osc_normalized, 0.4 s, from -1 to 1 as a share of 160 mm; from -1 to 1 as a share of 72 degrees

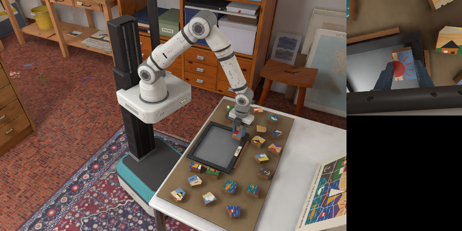R 524 161 68, -1 0 -100, 98 19 -1, 39. Base. Camera 1089 -761 1078, -58 50 -65, 68 73 -4

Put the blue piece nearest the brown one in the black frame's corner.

[0.012, 0.016, -0.110, 0.000, 0.000, 0.000, 0.50, 0.000, 0.000, 0.000]
